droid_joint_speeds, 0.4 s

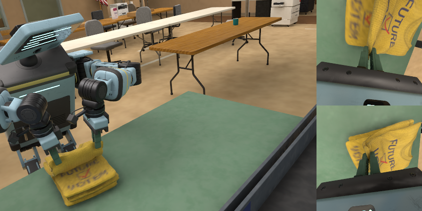R joints 137 23 -104 83 -65 82 151, 544 -83 956, -11 12 -99, -99 6 11, 6. L joints 123 17 -82 76 -81 98 -33, 554 59 956, -12 -9 -99, -99 7 11, 7. Torso joints 363. Base. Camera 1374 -232 1453, -75 52 -41, 61 79 -10

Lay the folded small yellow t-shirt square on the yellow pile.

[-0.15, -0.09, -0.02, -0.27, 0.01, 0.03, -0.18, 0.96, -0.09, -0.13, -0.04, -0.33, -0.01, 0.00, -0.20, 0.96, 0.000, 0.000, 0.000, 0.000]
